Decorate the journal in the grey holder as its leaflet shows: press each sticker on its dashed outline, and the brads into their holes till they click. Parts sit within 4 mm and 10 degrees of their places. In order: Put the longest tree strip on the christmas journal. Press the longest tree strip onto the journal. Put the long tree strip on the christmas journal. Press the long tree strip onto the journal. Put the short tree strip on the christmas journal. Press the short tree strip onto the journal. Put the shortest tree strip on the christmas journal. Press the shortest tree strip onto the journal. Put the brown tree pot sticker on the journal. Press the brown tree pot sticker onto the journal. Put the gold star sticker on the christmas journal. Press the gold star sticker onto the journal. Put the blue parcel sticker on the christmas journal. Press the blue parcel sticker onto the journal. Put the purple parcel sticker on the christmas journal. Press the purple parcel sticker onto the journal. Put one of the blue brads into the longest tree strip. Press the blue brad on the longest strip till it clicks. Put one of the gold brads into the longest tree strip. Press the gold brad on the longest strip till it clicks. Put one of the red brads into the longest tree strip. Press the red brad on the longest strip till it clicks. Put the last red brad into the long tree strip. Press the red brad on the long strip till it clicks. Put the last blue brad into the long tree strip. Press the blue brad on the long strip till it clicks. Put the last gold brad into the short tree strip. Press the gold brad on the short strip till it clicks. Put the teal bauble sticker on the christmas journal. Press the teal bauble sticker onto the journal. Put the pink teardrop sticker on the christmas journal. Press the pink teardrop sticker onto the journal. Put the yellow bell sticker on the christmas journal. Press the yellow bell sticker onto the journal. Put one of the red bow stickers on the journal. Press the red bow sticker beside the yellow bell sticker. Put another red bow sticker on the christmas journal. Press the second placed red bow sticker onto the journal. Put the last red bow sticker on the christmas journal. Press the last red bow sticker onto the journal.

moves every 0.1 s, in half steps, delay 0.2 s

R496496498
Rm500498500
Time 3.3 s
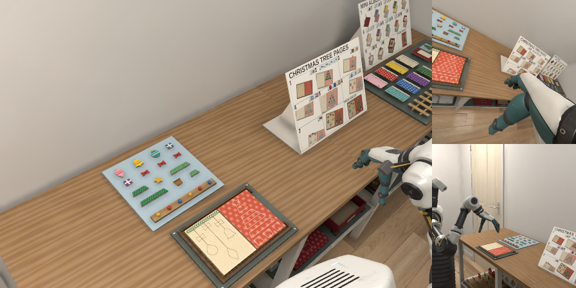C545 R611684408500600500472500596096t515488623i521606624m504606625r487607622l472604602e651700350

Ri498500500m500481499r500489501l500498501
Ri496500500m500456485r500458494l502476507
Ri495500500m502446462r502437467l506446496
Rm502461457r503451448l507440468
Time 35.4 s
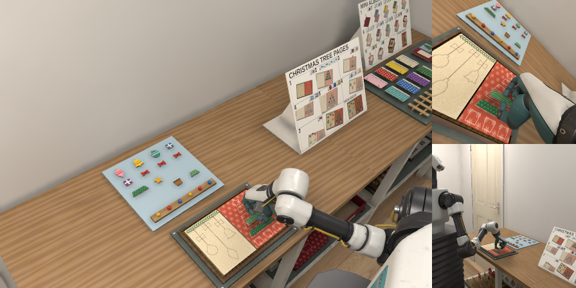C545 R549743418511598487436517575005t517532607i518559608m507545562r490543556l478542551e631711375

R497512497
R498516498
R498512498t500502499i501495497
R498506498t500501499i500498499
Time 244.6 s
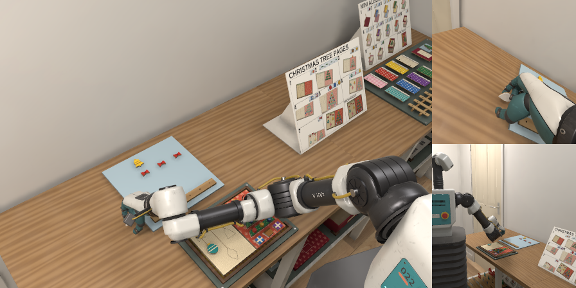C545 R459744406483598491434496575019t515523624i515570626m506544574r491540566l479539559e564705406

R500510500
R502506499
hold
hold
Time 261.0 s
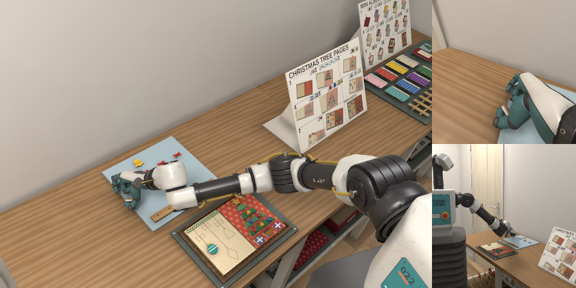C545 R448748430460589477434490574025t519519606i517575607m507544574r490540566l478539559e564695419

Rt501499500
hold
hold
hold
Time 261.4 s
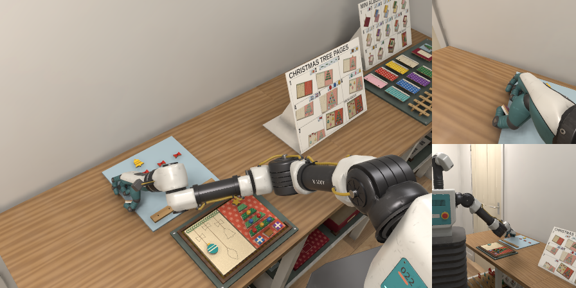C545 R448749430460589476434490574025t521519606i517575607m507544574r490540566l478539559e564696419

hold
R502500499
R502502499
R502504499
R501504497t499500499
hold
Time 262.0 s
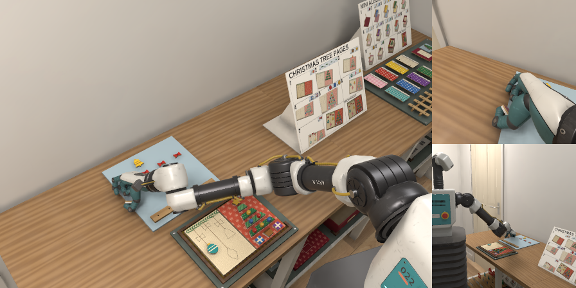C545 R448750430460589477434490574026t521519606i517575607m507544574r490540566l478539559e564696418

R502502499t499500500
R502502499
hold
hold
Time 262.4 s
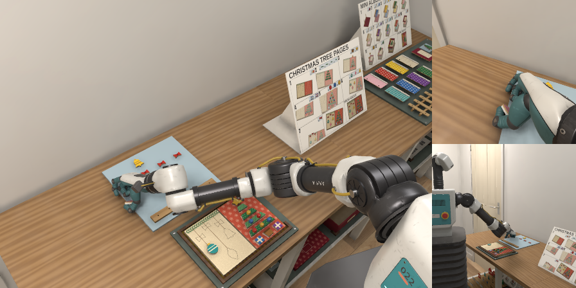C545 R448751430460589477434490574025t520519606i517575607m507544574r490540566l478539559e564697418

hold
hold
R503498498
R505498497
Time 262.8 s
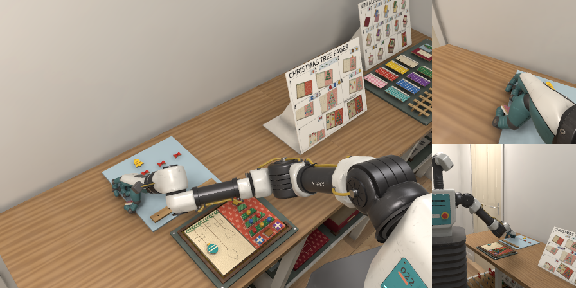C545 R448751430460589477434490574025t520519606i517575607m507544574r490540566l478539559e564697417

R507498496
R506498494
R506496494t501500500
R507496493
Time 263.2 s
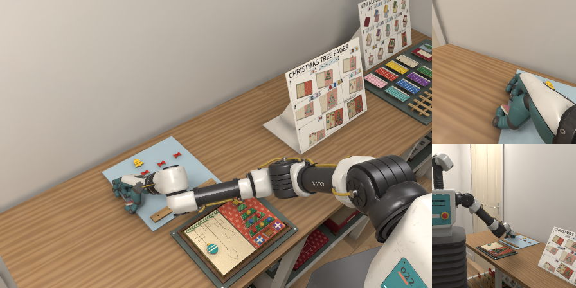C545 R449751430460589476434490574025t520519606i517575607m507544574r490540566l478539559e564697418

R507496493
R506496491
hold
R502498496
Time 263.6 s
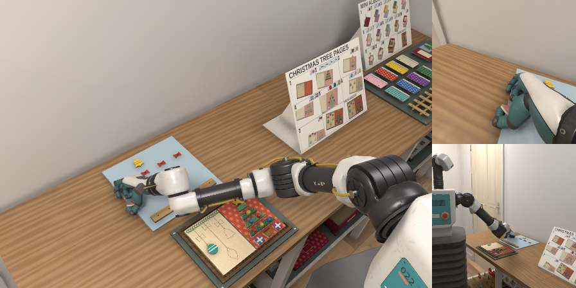C545 R450751429460589477434490574025t521519606i517575607m507544574r490540566l478539559e566697418

hold
Rt499500500
hold
hold
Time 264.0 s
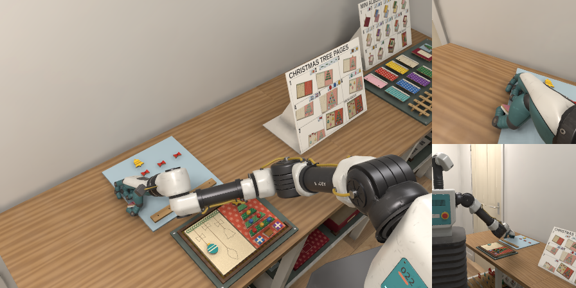C545 R450752428460589477434490574025t521519606i517575607m507544574r490540566l478539559e566697418

hold
hold
R501496497
R500496496
R499496494
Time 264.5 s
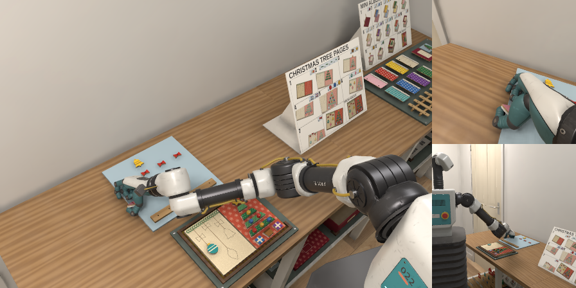C545 R450752428460589477434490574025t520519606i517575607m507544574r490540566l478539559e566697418

R497498492
R497498492
R497498495
R498496497
